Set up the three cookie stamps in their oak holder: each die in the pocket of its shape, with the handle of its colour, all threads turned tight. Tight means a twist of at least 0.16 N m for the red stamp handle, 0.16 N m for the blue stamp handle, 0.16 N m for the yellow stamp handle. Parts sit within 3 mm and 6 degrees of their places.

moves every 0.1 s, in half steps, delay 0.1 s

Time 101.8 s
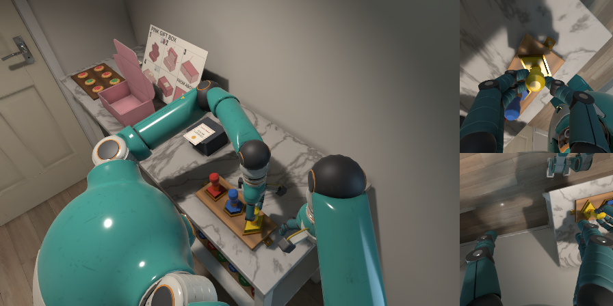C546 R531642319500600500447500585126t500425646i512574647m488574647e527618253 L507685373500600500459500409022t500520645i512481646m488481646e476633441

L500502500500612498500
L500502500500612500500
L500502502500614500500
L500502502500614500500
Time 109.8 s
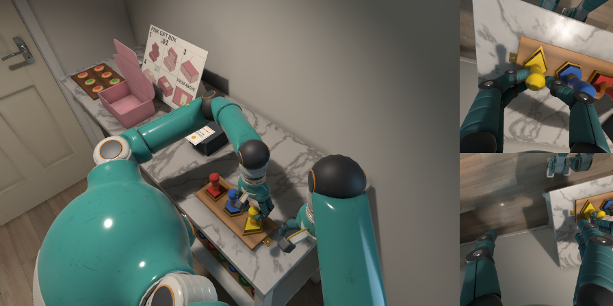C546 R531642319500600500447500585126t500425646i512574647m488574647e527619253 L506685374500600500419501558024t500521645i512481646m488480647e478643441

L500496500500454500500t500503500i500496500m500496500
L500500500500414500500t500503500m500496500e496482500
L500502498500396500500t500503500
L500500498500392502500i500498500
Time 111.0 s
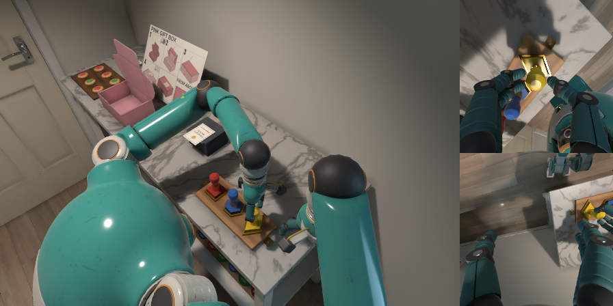C546 R531642319500600500447500585126t500425646i512574647m488574647e527618253 L507685373501600500481500402035t500526646i512475647m488475647e476632441

L502500500500392502500e494476496
L500500500500390502500
L500500500500390500500
L500500500500392500500
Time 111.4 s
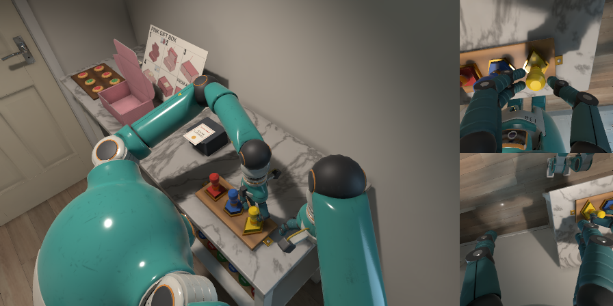C546 R531642319500600500447500585126t500425646i512574647m488574647e527618253 L507685373500600500559500420035t500526646i512475647m488475647e475627441

L502500502500392500500e490472497
L502500502500390500500
L500500500500390500500
L498500500500394502500
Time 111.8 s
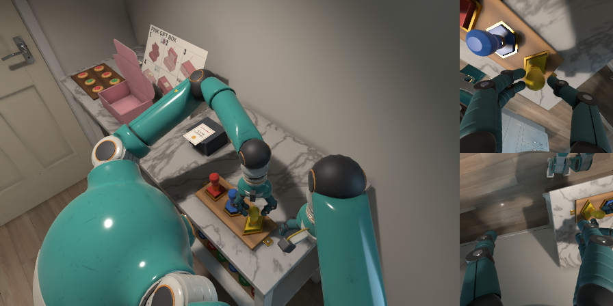C546 R531642319500600500447500585126t500425646i512574647m488574647e527619253 L507685374501600500599499490035t500526646i512475647m488475647e473622440

L500500502500406502500
L500500502500422500500t500496500i500504500m500505500
L500500500500454500500t500495500i500505500
Lt500495500i500505500m500505500
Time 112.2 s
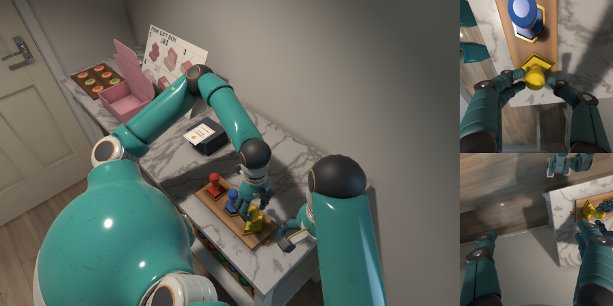C546 R531642319500600500447500585126t500425646i512574647m488574647e527619253 L507685374500600500582500557033t500525646i512475647m488476647e471617439

Lt500495500i500505500m500506500
Lt500499500i500505500m500506500
Lt500494498i500504499m500504498
Lt500488495i500508497m500508496
Lt500483493i500511495m500512495
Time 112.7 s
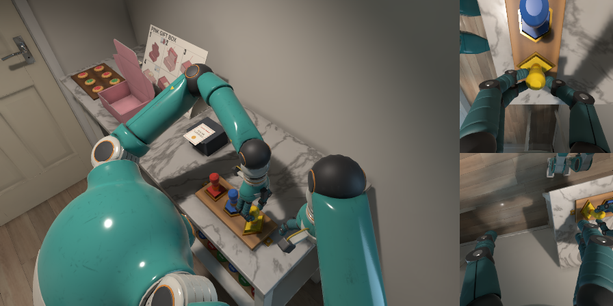C546 R531642319500600500447500585126t500425646i512574647m488574647e527619253 L507685374500600500578500562024t500521646i512480647m488481647e471617439

L500500500500508500500i500511496
L500500500500546500500t500484494i500512496m500512496e502504502
L500502500500586498500
L500502498500606498500
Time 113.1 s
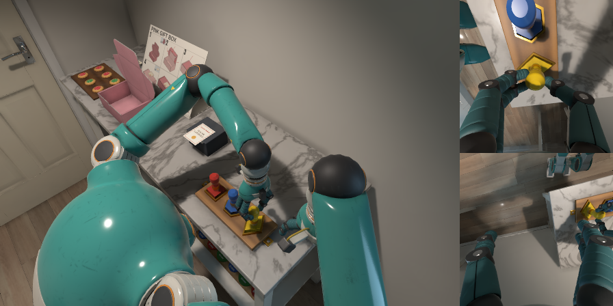C546 R531641319500600500447500585126t500425646i512574647m488574647e527618253 L507685374500600500591500542022t500520645i512481646m488481646e471618439

L500502498500610500500
L500502500500608500500
L500500500500608500500
L498500500500610498500e506518502
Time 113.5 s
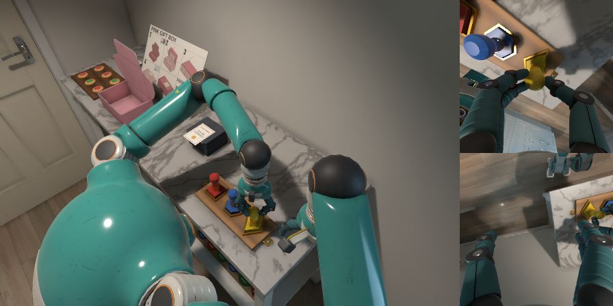C546 R531642319500600500447500585126t500425646i512574647m488574647e526618252 L507686373500600500592500462022t500520645i512481646m488481646e473624440

L500502500500610498500
L500502500500610500500
L500502500500608500500
L500502500500608498500
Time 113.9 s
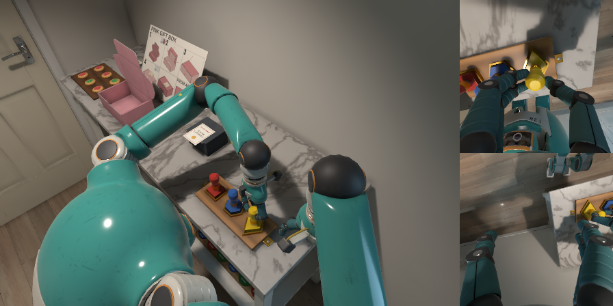C546 R531642319500600500447500585126t500425646i512574647m488574647e526618252 L507686373500600500534500406022t500520645i512481646m488481646e475629441

L498502500500610498500
L498502500500610500500
L500502500500610500500e506516498
L500502500500608500500
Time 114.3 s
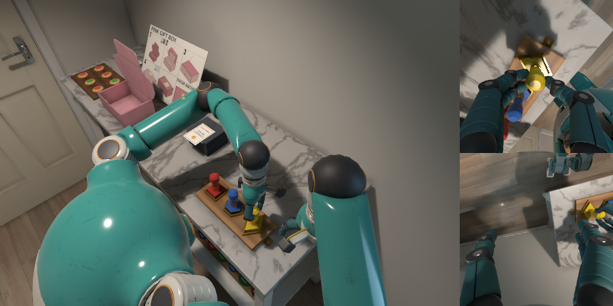C546 R531642319500600500447500585126t500425646i512574647m488574647e526618252 L507686373500600500454500411022t500520645i512481646m488481646e476634442

L500500502500608500500
L500502502500610500500
L500502500500610500500
L500502500500610500500e502514502
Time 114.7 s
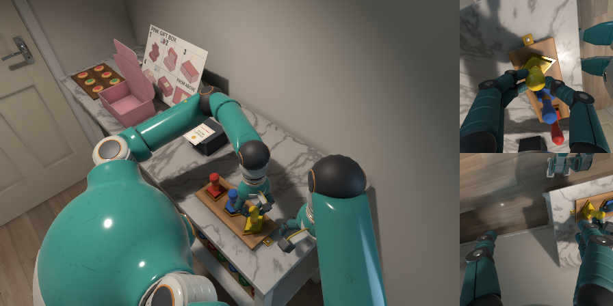C546 R531642319500600500447500585126t500425646i512574647m488574647e527618253 L507686374500600500407500464022t500520645i512481646m488481646e477638442

L500502502498606500500
L500500500500594500500
L502500500500578500500
L500502500500546500500
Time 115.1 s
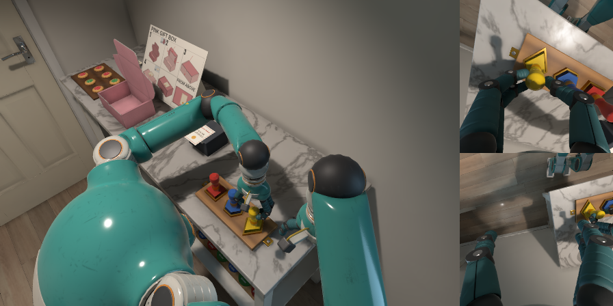C546 R531642319500600500447500585126t500425646i512574647m488574647e527618253 L507686374500600500412500547022t500520645i512481646m488481646e478641442

L500502500500516500500
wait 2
L500500500t500488496i500509497m500509497
L500498500t500496499i500503499m500503499
Lt500501500i500499500m500499500
L500496500500492500500t500502500i500498500m500498500
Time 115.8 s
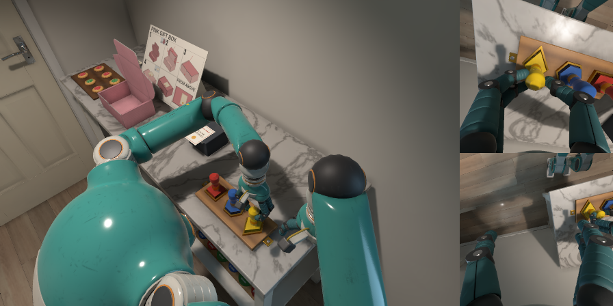C546 R531642319500600500447500585126t500425646i512574647m488574647e527618253 L507686374500600500419500559023t500520645i512480646m488481646e478642441

L500496498500454500500t500503500i500497500m500497500
L500498498500414500500t500503500i500496500m500496500
L500502500500394500500i500497500m500497500e494478502
L500502500500392500500t500502500m500498500
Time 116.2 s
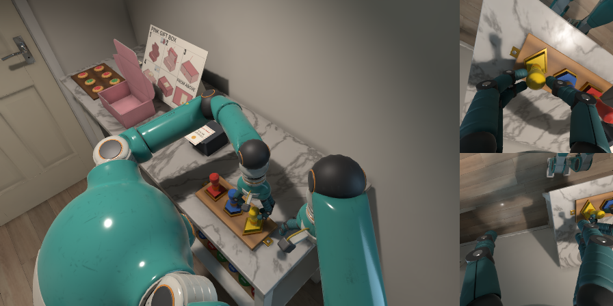C546 R531642319500600500447500585126t500425646i512574647m488574647e527618253 L507685374500600500404500528030t500524645i512477646m488478646e478641441

L500500500500392500500i500499500m500498500
L500500500500390502500t500501500i500499500
L502500498500390500500t500501500
L502500498500392500500
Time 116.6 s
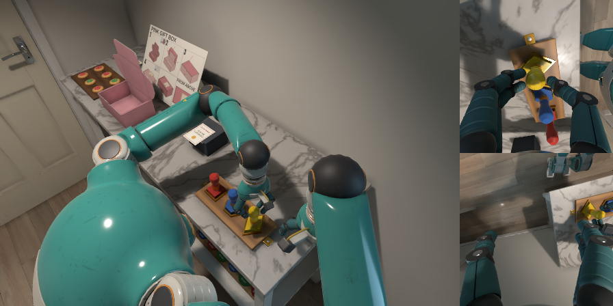C546 R531642319500600500447500585126t500425646i512574647m488574647e527618253 L507685374500600500415500448034t500526645i512475646m488475646e477637442

L500500500500392500500e494474498
L500500500500390500500
L500500500500390500500
L502500500500392500500
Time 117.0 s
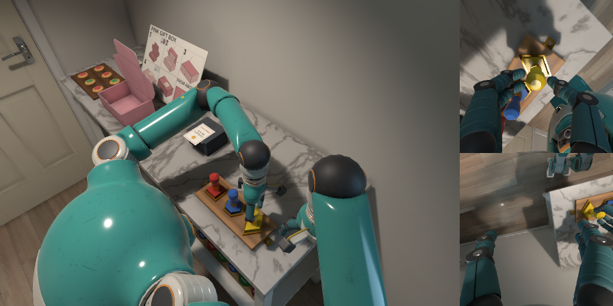C546 R531642319500600500447500585126t500425646i512574647m488574647e527618253 L507685373501600500481500402035t500526645i512475646m488474646e476632441

L502500500500392500500
L502500500500390500500
L500500502500390500500e490472499
L500500502498392500500
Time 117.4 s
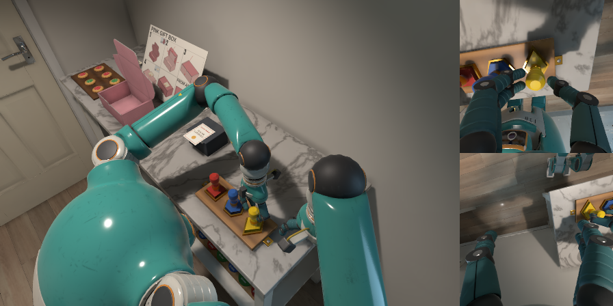C546 R531642319500600500447500585126t500425646i512574647m488574647e527618253 L507685373501600500559500419035t500526645i512475646m488474646e475628441

L500500502498392500500
L500500500500390502500
L500500500500390502500
L500500500500394500500e489470493
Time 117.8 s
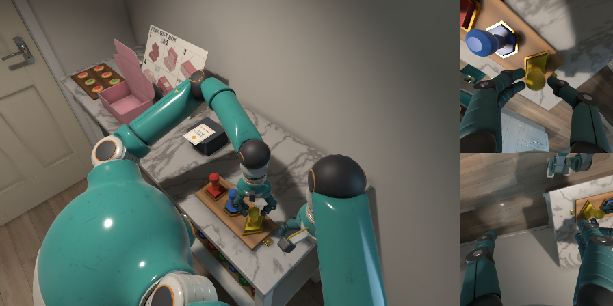C546 R531642319500600500447500585126t500425646i512574647m488574647e527618253 L507685374500600500599499489035t500526645i512475646m488474646e473622440

L500500502500406500500
L500500502500422500500t500496500i500504500m500504500
L500500500500454502500t500495500i500505500m500505500
Lt500495500
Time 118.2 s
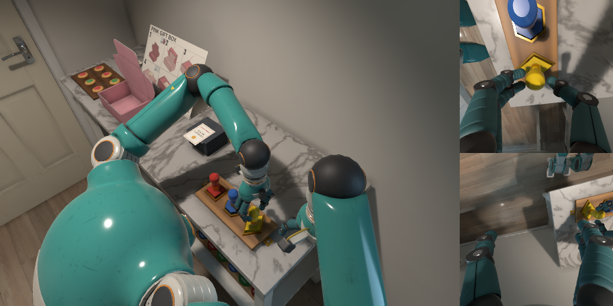C546 R531642319500600500447500585126t500425646i512574647m488574647e527618253 L507686374501600500582499557033t500525645i512475646m488475646e471617439

L500500500500498500500t500495500i500505500m500505500
Lt500498500i500505500m500505500
Li500501500m500501500
Lt500486495i500509497m500509497
Lt500474488i500518493m500518493
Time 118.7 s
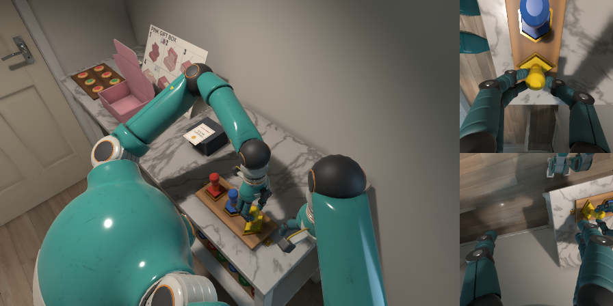C546 R531642319500600500447500585126t500425646i512574647m488574647e527618253 L507686374500600500578500563025t500522646i512480647m488480647e471617438

L500500500500508500500t500467482i500525489m500525489
L500502500500546500500t500469483i500525489
L500506498500588500500t500469483i500526488m500526488
L500506498500606500500m500526489e509524507
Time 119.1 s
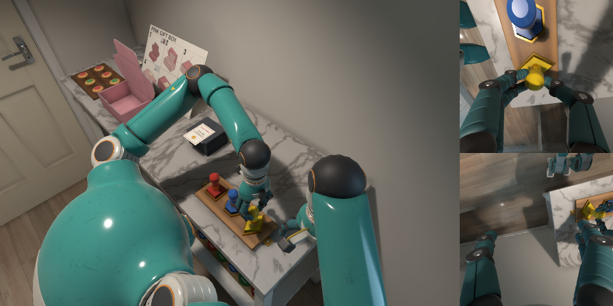C546 R531642319500600500447500585126t500425646i512574647m488574647e527618253 L507686374500600500591500542021t500518645i512481646m488481646e471618439

L500506498500608500500i500526489
L500504498500610498500
L498504500500610500500
L498504500500610500500
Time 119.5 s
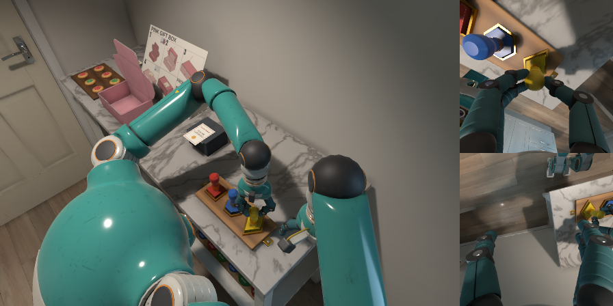C546 R531642319500600500447500585126t500425646i512574647m488574647e527618253 L507686373501600500592499462020t500518645i512481646m488481646e473624440

L500506500500610500500e506524506
L498506500500610498500
L498504500500610498500
L498506500500610500500
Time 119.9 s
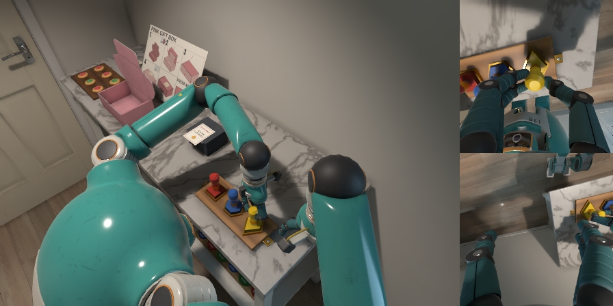C546 R531642319500600500447500585126t500425646i512574647m488574647e526618252 L507686373501600500534500406020t500518645i512481646m488481646e475629441

L498506500500608500500
L500506500500608500500e504516502
L500504502500610500500
L500504502500610500500
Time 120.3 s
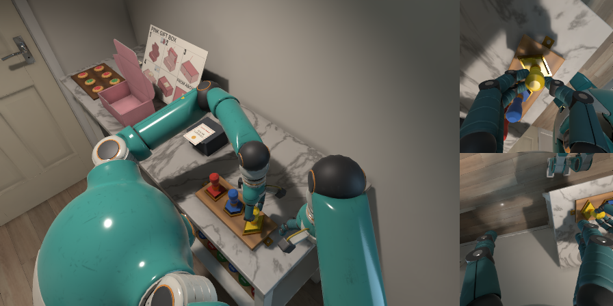C546 R531642319500600500447500585126t500425646i512574647m488574647e527618253 L507686373501600500454500411020t500518645i512481646m488481646e476633441

L500506502500610500500
L500506502500610500500
L500506502500610500500
L500504502500610500500e502516502
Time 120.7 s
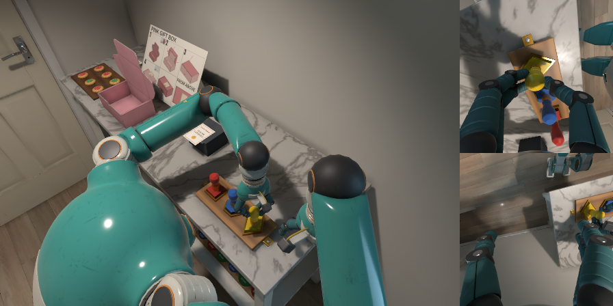C546 R531642319500600500447500585126t500425646i512574647m488574647e527619253 L506686373501600500403501474020t500518645i512481646m488481646e477638442

L502504502500606500500
L502506502500596500500
L502506500500580500500
L500506498500548502500
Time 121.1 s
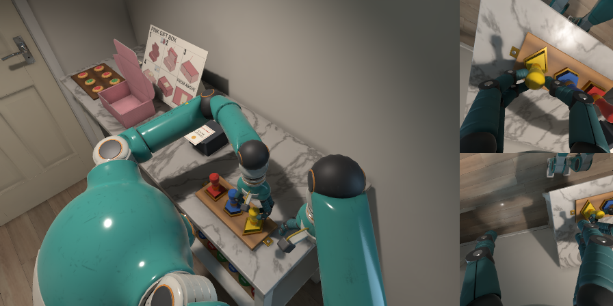C546 R531642319500600500447500585126t500425646i512574647m488574647e527618253 L507686374501600500411501546020t500518645i512480646m488483646e478641442

Li500530487m500520491
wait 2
L498504498t500484493i500516494m500510496
Lt500501500i500501500m500501500
L496502496t500502500i500499500m500499500
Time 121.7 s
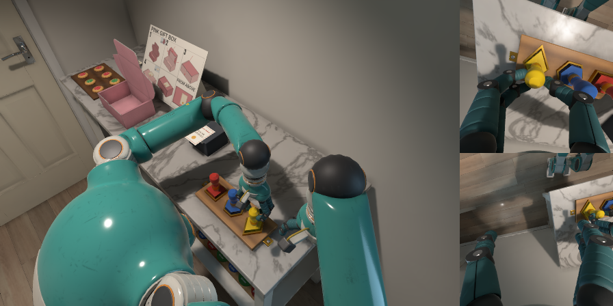C546 R531642319500600500447500585126t500425646i512574647m488574647e527618253 L507686374501600500418501558020t500518645i512478647m488485645e478642442

Lt500502500i500498500m500497500
L498500498t500503500i500497500m500496500
L500498500t500499500i500500499m500499500
L500488500t500508500i500492500m500489500
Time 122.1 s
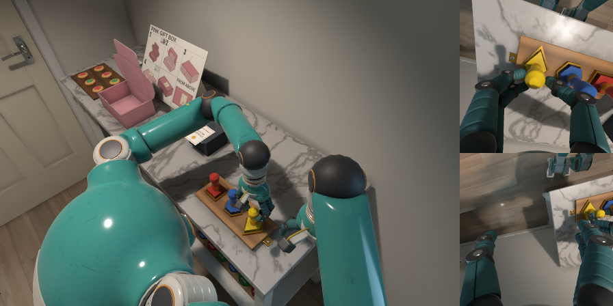C546 R531642319500600500447500585126t500425646i512574647m488574647e527618253 L507686374500600500419500558027t500522645i512475647m488481646e478642441

L500476498t500516500i500485500m500478500
L500456498t500516500i500488500e496462494
L502438498i500493500m500489501e488434495
L504426498m500498501e489436491
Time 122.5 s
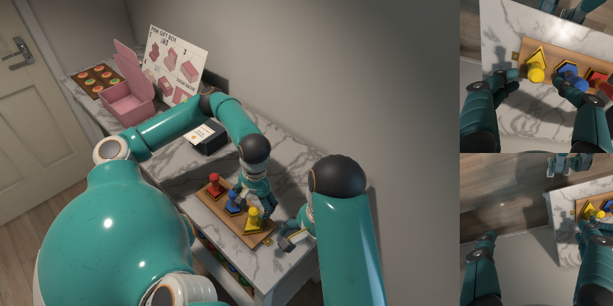C546 R531641319500600500447500585126t500425646i512574647m488574647e527618253 L507678373500600500419500558057t500537645i512463647m488462646e478638441

L502426496e491450487
L498434498t500501501m500501500e491458489
L494446502e487460493
L494458502e484462499
